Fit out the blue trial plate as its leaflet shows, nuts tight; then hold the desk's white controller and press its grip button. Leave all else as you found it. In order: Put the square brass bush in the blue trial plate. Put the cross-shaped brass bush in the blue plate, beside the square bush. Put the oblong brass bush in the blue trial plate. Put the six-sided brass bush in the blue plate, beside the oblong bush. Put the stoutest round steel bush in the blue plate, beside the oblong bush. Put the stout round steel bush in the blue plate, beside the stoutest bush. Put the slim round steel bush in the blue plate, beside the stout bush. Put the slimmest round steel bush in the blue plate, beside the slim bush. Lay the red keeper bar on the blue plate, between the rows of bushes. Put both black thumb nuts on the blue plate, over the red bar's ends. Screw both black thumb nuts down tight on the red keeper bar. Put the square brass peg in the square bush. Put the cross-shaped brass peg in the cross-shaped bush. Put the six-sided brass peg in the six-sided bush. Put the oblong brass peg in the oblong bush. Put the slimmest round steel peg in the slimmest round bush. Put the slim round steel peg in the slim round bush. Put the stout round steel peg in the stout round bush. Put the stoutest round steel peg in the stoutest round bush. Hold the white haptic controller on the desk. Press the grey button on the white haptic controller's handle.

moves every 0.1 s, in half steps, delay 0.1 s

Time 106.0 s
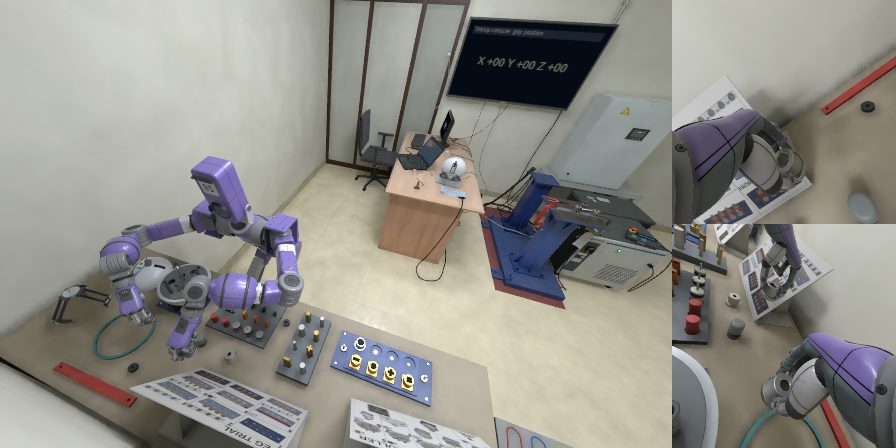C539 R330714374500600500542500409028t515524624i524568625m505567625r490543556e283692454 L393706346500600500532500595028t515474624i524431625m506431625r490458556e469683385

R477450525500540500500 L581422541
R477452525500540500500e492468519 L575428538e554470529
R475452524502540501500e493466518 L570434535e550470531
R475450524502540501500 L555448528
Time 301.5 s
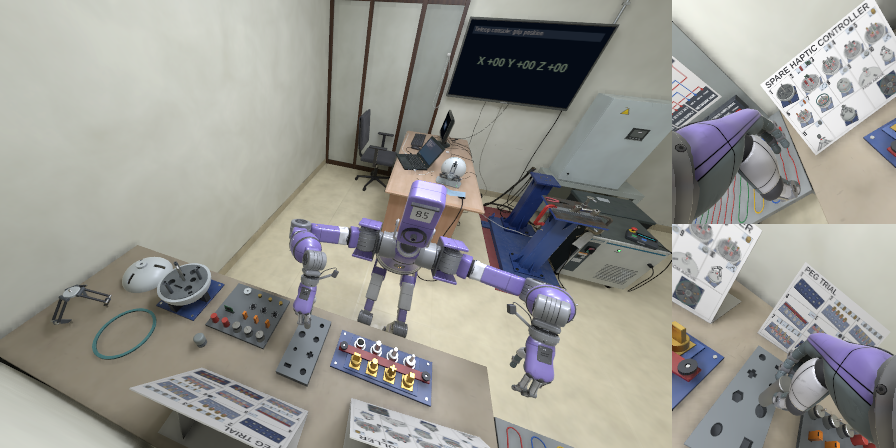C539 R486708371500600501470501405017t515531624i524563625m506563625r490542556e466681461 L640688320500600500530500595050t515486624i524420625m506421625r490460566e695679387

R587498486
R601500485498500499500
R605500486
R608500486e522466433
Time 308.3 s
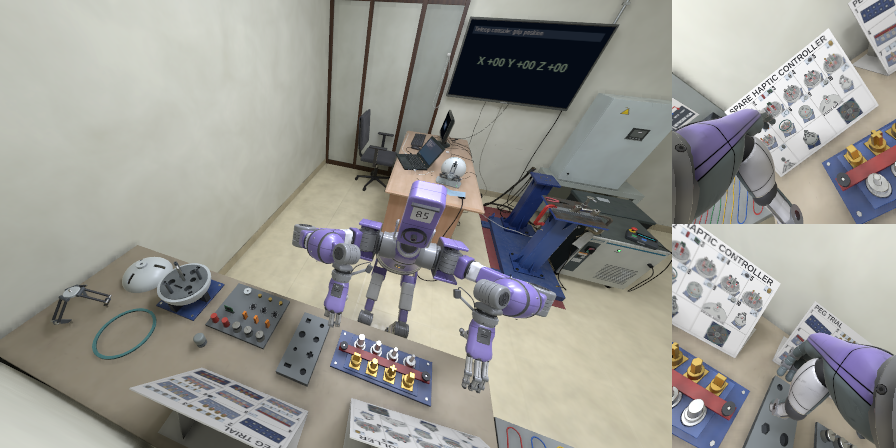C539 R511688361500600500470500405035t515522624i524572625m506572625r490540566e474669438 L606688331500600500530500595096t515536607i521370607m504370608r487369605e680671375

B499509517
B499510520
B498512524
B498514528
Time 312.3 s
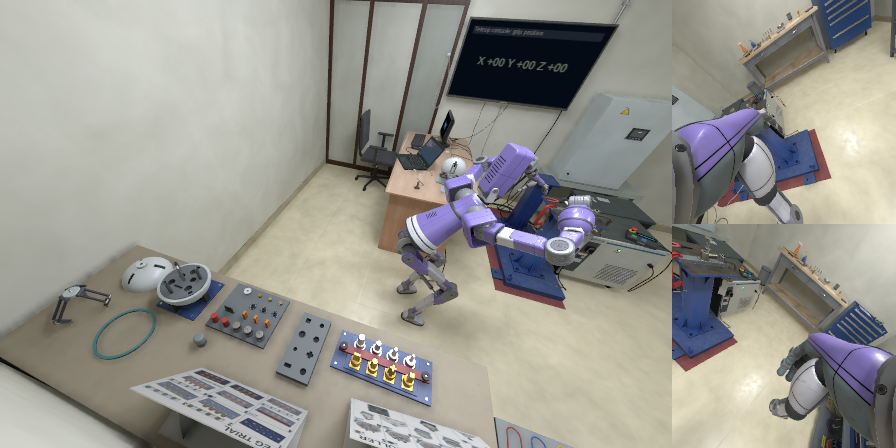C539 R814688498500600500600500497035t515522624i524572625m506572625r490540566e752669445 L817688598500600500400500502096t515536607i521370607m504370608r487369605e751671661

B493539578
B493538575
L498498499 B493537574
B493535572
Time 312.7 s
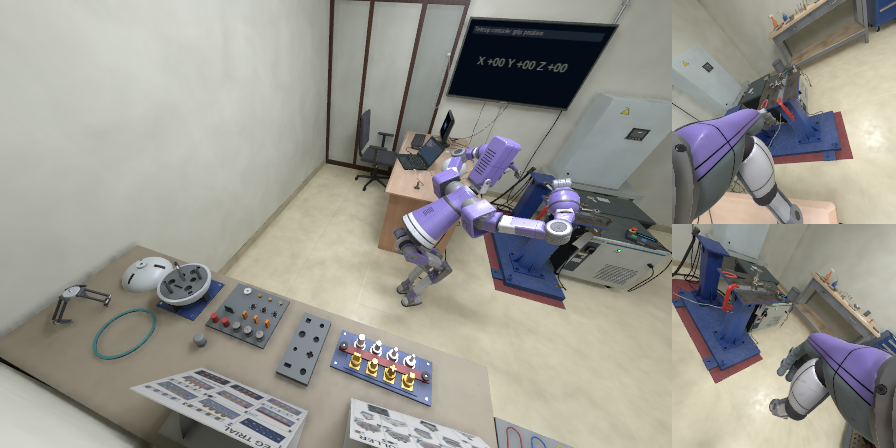C539 R819688544500600500598500519035t515522624i524572625m506572625r490540566e770669479 L800688642500600500402500480096t515536607i521370607m504370608r487369605e722671689

B494534569
B494533568
B495532565
B495530561
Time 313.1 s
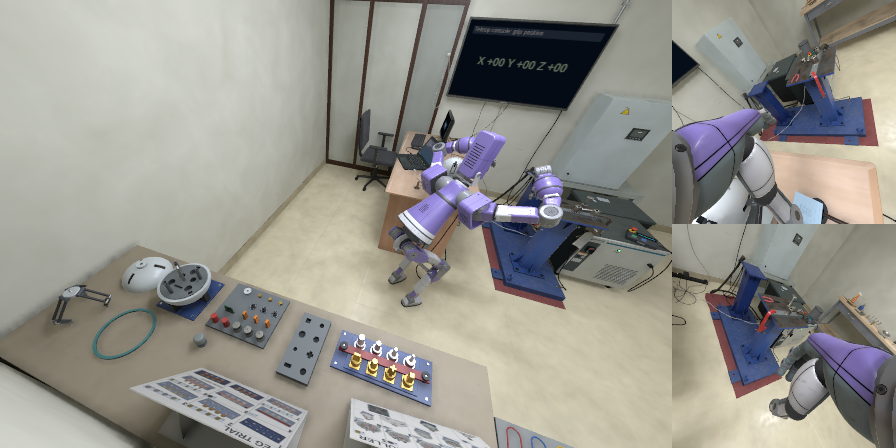C539 R814688589500600500592500540035t515522624i524572625m506572625r490540566e780669510 L774688681500600500409500459096t515536607i521370607m504370608r487369605e693671707

B495529558
B495527554
B496526551
B496525549
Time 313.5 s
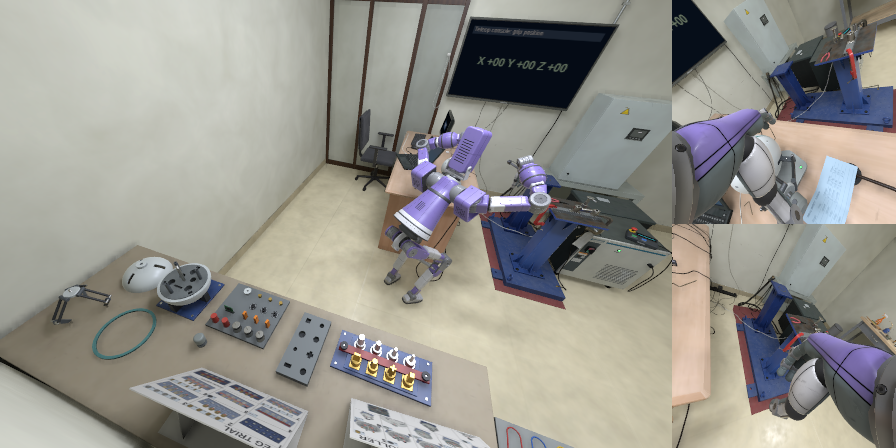C539 R806688617500600500585500552035t515522624i524572625m506572625r490540566e783669537 L753688702500600500415500447096t515536607i521370607m504370608r487369605e666671718

B497523546
B497520541
B497519539
B497517534
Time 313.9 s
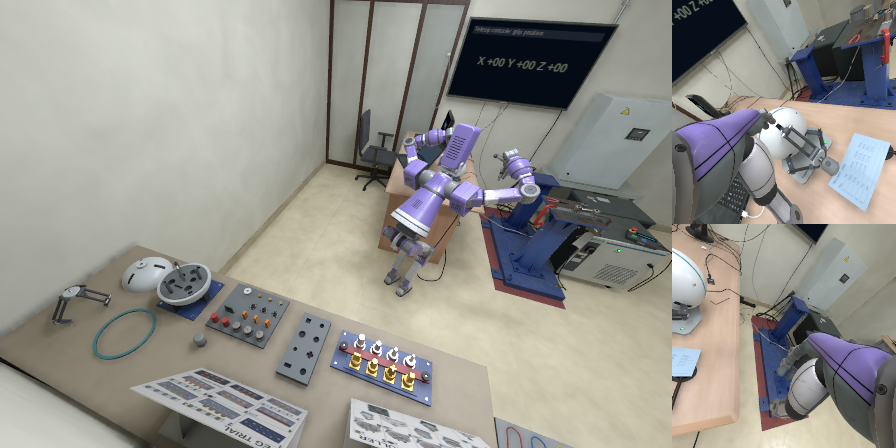C539 R795688642500600500578500563035t515522624i524572625m506572625r490540566e782669559 L732688719500600500423500437096t515536607i521370607m504370608r487369605e644671724

B498515530
B498513526
B498511523
B499510519
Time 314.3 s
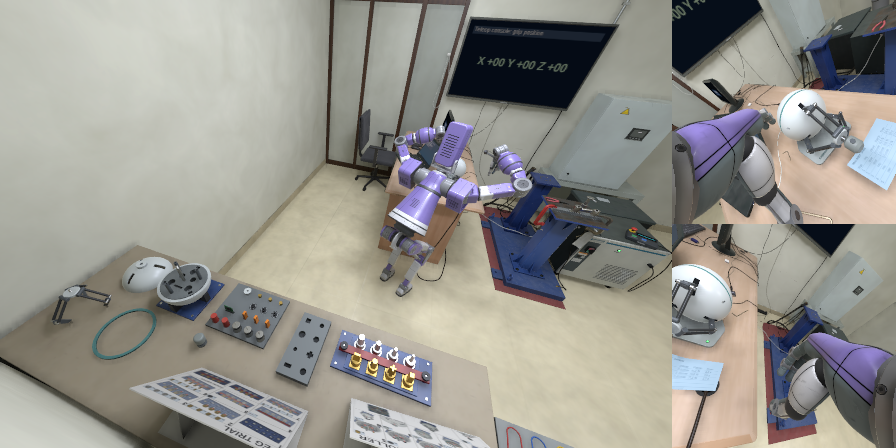C539 R786688657500600500572500569035t515522624i524572625m506572625r490540566e781669572 L716688729500600500428500430096t515536607i521370607m504370608r487369605e630671726

B499508515
B500505511
B500503507
hold
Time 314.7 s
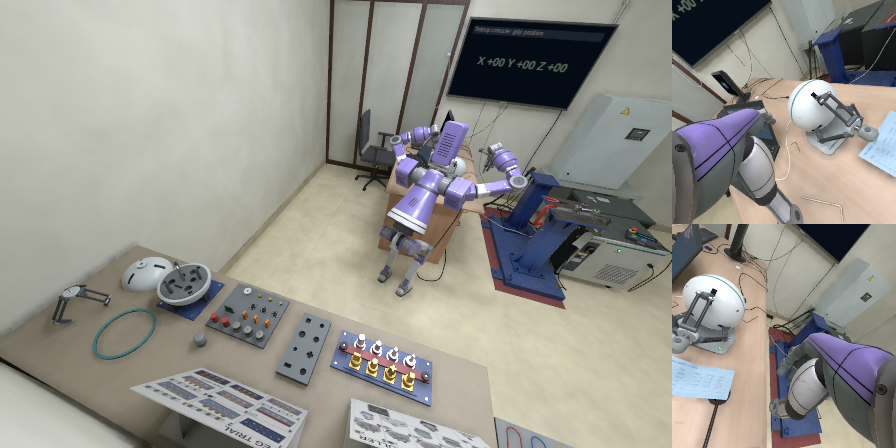C539 R781688664500600500569500572035t515522624i524572625m506572625r490540566e780669578 L709688733500600500431500428096t515536607i521370607m504370608r487369605e623671726

hold
hold
R496508507505498497500t500498500i500502500m500502500 L513504513497498495500
R492518516512494495500t500492500i500508500m500508500 L524510530490494487500
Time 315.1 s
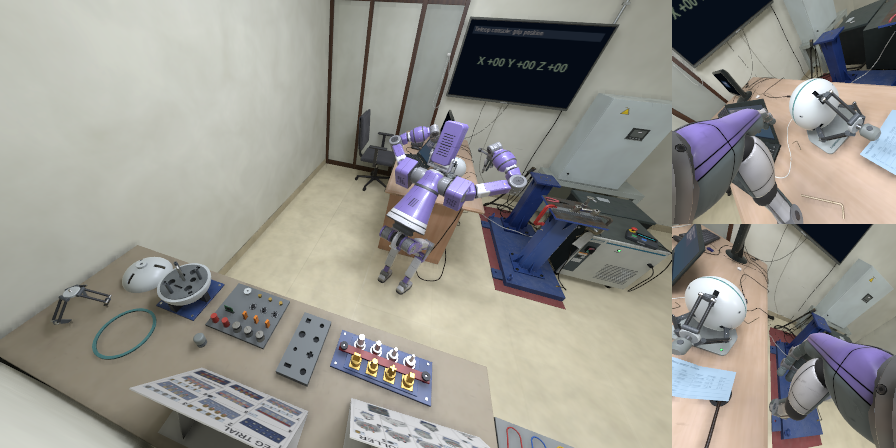C539 R781688665501600502569498573036t515522624i524572625m506572625r490540566e780670578 L709688734501600499432500427096t515536607i521370607m504370608r487369605e624671726

R487530528520490491500t500487500i500513500m500513500 L539516548485492480500
R486538535526488488500 L547518560482490475500
R482542540530488486500t500493500 L554522566480488471500
R482544540533488486500 L558524568479488469500e516528508
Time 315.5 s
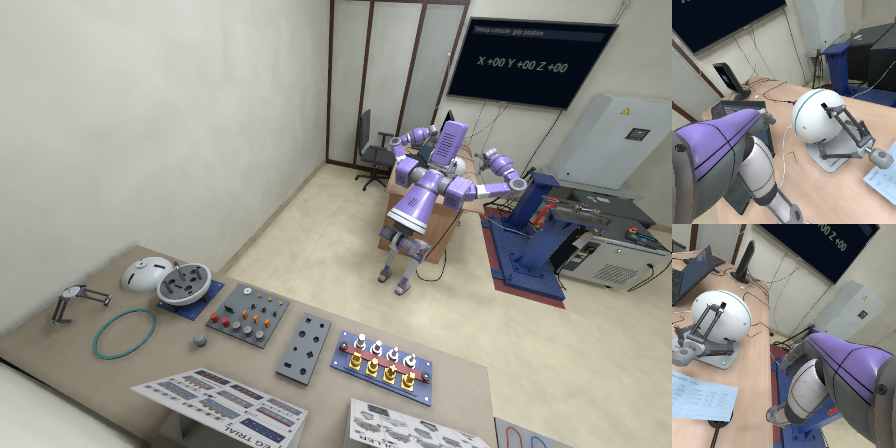C539 R778695672508598518562481576060t515509624i524584626m506585625r490540566e781676575 L719692745517598487437501423096t515536607i521370607m504370608r487369605e626676728

R481546542533486486500 L559524570480488468500e519528508
R481548542533484486500 L561524571480486468500e526528509
R478546539531484484500e502528494 L561526571480486468500e530530507
R478544536531486484500e504544495 L560526568480488468500e536530507
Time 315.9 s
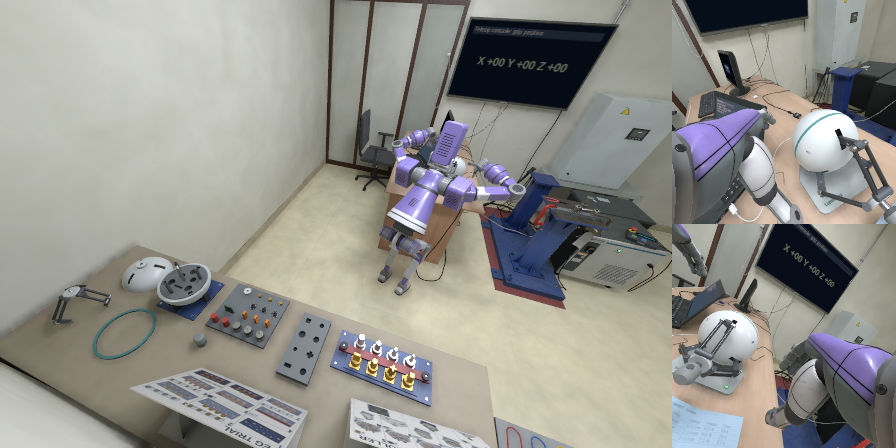C539 R775705682515590541551457575062t515509624i524585625m506585625r490540566e782683573 L732696758539589476444502417096t515536607i521370607m504370608r487369605e632682730

R476542532533486486500e504554498 L560528568480488468500e540532505
R474542528533486486500 L564532564480486468500
R471540523533486486500 L568544543483488473500
R468538520533486486500 L569552521487492481500
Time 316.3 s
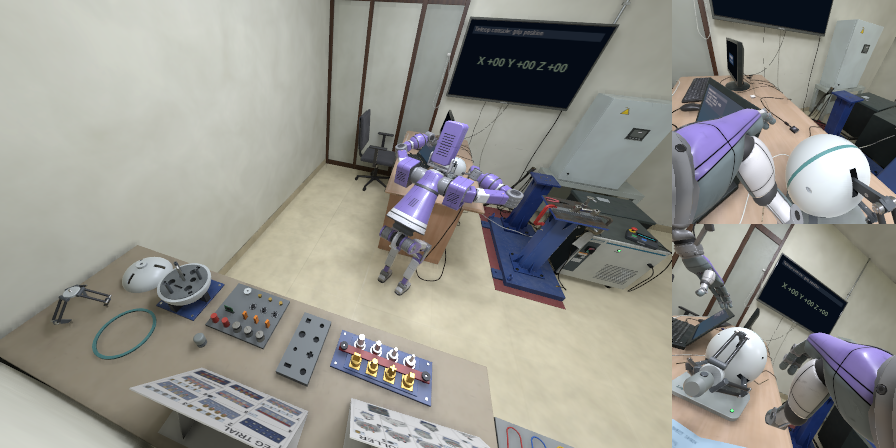C539 R769712688519577561538437567062t515509624i524585625m506585625r490540566e783694573 L746702770558575468452500413096t515536607i521370607m504370608r487369605e641688730

R466536516533486486500 L558550502493496489500
R463534513531486484500 L540536492
R460534508532486483500 L518518491
R460532508534486484500e487566503 L507506495
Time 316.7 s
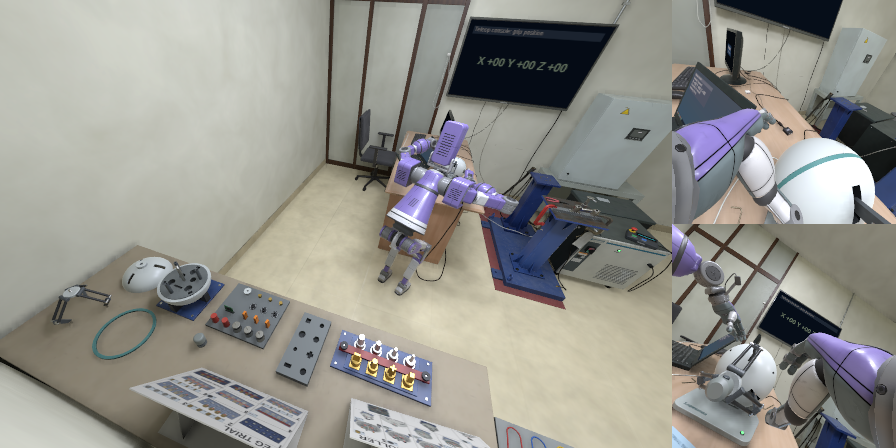C539 R762719692519559578524420554062t515509624i524585625m506585625r490540566e782708573 L755710770562571467453500412096t515536607i521370607m504370608r487369605e648693730

R461534506534486484500e485564506
R460532508531486484500
R461532506530486486500
R466528506529488487500
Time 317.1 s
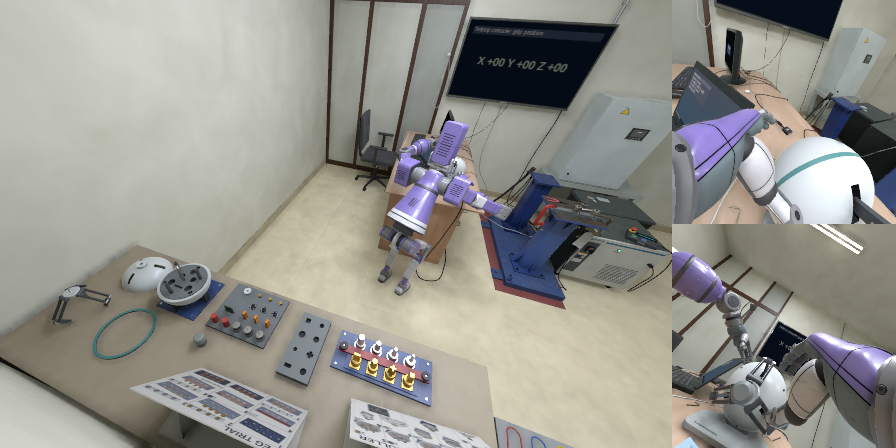C539 R753725693516538591511408537062t515509624i524585625m506585625r490540566e778720575 L755710770562571467453500412096t515536607i521370607m504370608r487369605e648693730

R473522504522490489500
R482514503515494492500
R490508502
R496504502
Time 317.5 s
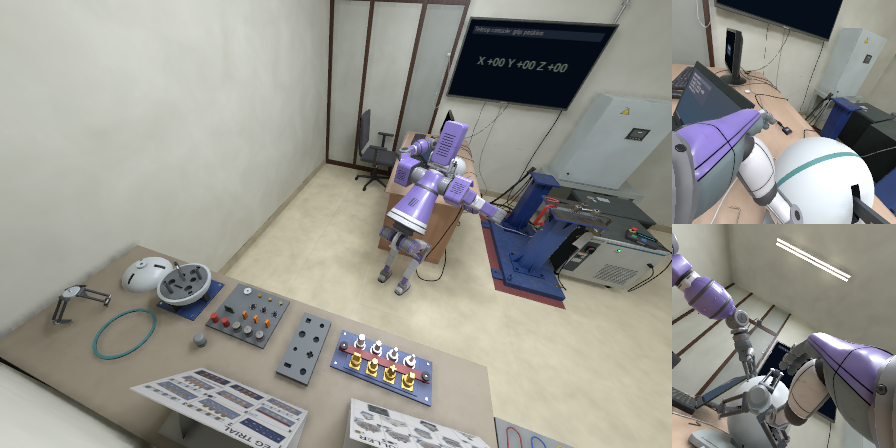C539 R749728694513526596504404526062t515509624i524585625m506585625r490540566e776727576 L755710770562571467453500412096t515536607i521370607m504370608r487369605e648693730

hold
hold
R503502513t500503500i500497500m500497500 L509512495
R504506527t500506500i500498500m500498500 L520524491
R505508538t500502500m500498500 L529534487500502500500
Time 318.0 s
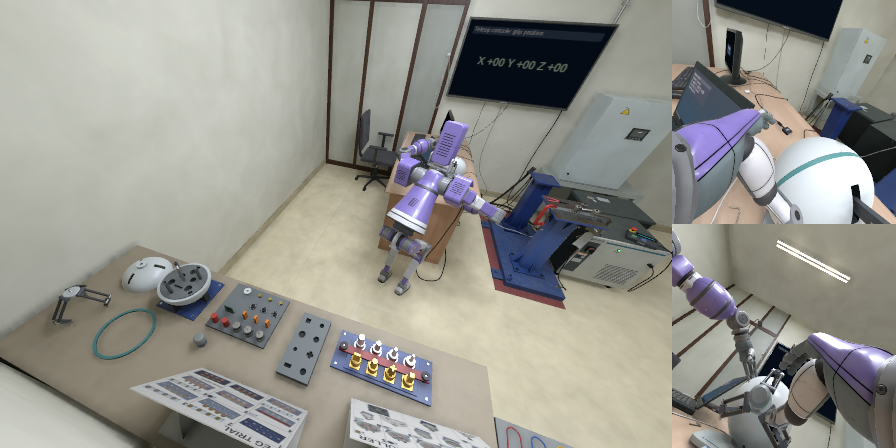C539 R749728696514526596504404526059t515510624i524584625m506584625r490540566e776728579 L756711769562571467453500412096t515536607i521370607m504370608r487369605e649694730

R505508538503502500500t500505500i500498500m500498500 L530534486
R505508535t500499500i500499500m500499500e498508534 L528532485
R505510535500502500500 L528530485t500497503i500503503m500503503r500503502
R505508535 L526530488500502500500t500492507i500509507m500508507r500508507
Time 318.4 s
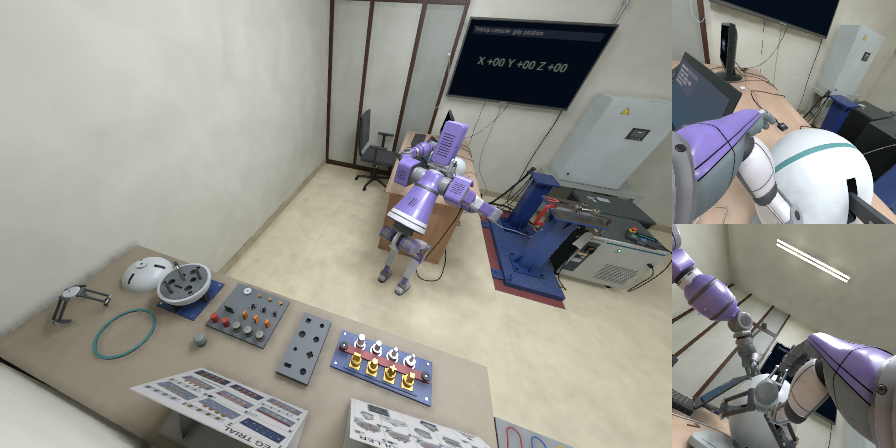C539 R750730704514525596504403525054t515513624i524582625m506582625r490540566e775730586 L762718766562571466452500412096t515536607i521370607m504370608r487369605e653697729

R504508529 L522526489t500488510i500513510m500512510r500512510
R503504518500502500500 L514516493t500490508i500513510m500512509r500511509
Lt501498503i500512508m500512508r500512508
R502502501 Lt501501498i500501500m500500499r500505503
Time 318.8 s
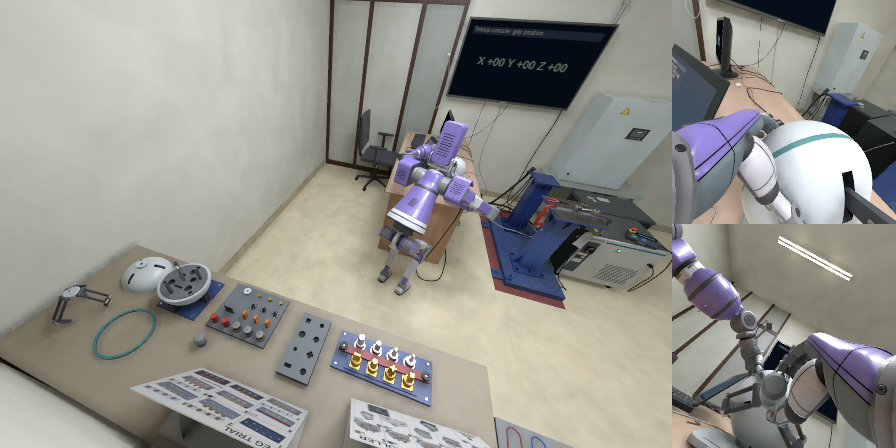C539 R750731709515525596504403525055t515512624i524582625m506582625r490540566e774731590 L765721765562570466452500413096t514530613i521380616m504380618r487382615e655698728

Lt500498499i500502499m500501498
Lm500499498
Lt499492505i500504502m500502501
hold
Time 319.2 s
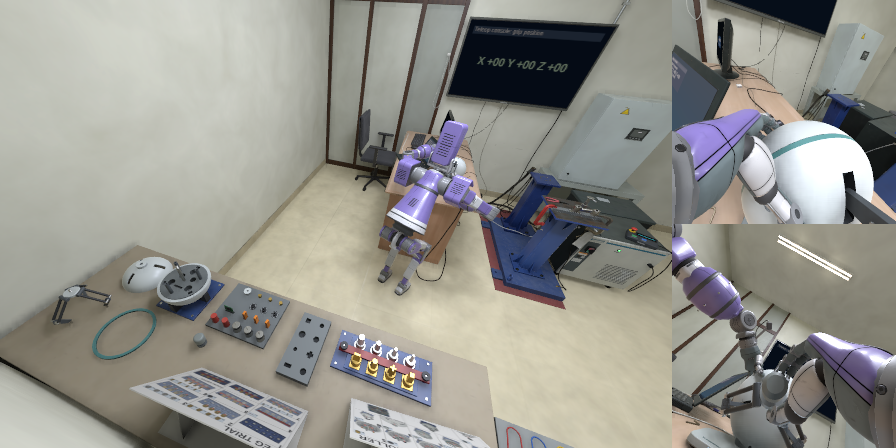C539 R751731709515526595504403525055t515512624i524582625m506582625r490540566e774731590 L765722765562571466452500412096t515531611i521380615m504379616r487384616e655698728

hold
hold
Lt498498501i500505503m500504502r501502501
Rt500503500i500497500m500497500
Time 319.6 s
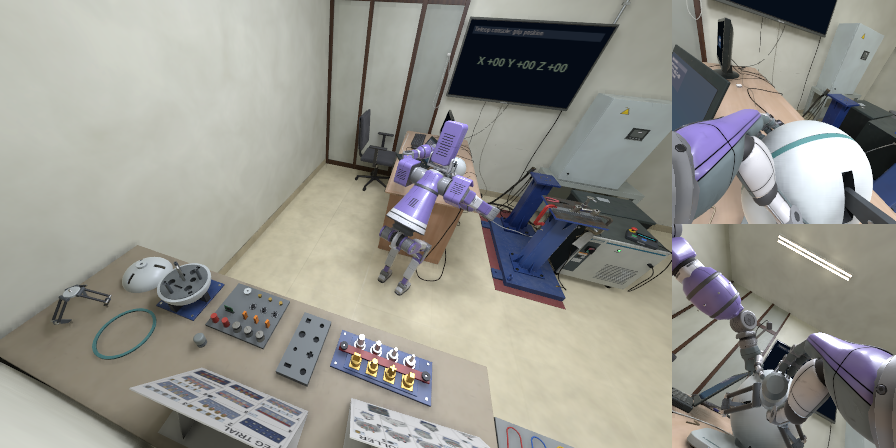C539 R751731709515526595504403525055t515512624i524582625m506582625r490540566e774731590 L765722765562571466452501412096t515527614i521380616m504380617r487384616e655698728

Rt500508500i500492500m500492500
Rt500512500i500488500m500488500
Rt500511500i500488500m500488500 Lt498499500r500503501
Rt500510500m500489500
Rt500498500i500501500m500495500
